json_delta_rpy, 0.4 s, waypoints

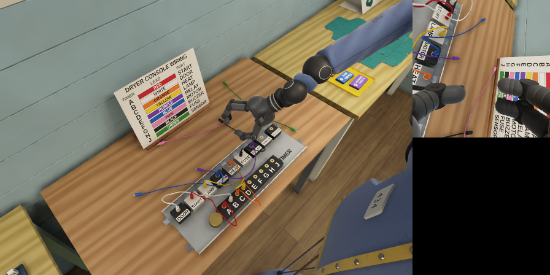R 553 -349 247, 64 34 -69, 75 -10 65, 40, tips 0 -32 159, 15 31 160, -15 30 159. Base. Camera 307 243 1031, 31 -52 -80, -87 -49 -2

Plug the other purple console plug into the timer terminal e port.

{"arm": {"position": {"x": 52.3, "y": 60.9, "z": -6.4}, "rotation": {"roll": -19.2, "pitch": 8.5, "yaw": 16.0}, "thumb": {"thumb_x": 0.0, "thumb_y": 0.1, "thumb_z": 0.3}, "index": {"index_x": 0.0, "index_y": -0.5, "index_z": -0.4}, "middle": {"middle_x": 0.0, "middle_y": 0.0, "middle_z": 0.1}}, "base": {"forward": 0.0, "left": 0.1, "turn_left": 0.0}}
